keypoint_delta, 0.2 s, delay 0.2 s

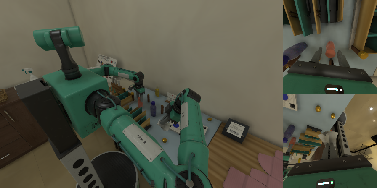R 86 527 494, -53 84 13, -14 6 -99, 3. L -54 660 903, -2 100 0, -54 -2 84, 53. Base. Camera 772, -3 56 83, 100 6 0

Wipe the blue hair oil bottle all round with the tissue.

R500500500500499504499500496 L502473498500501500500501500 B500500500
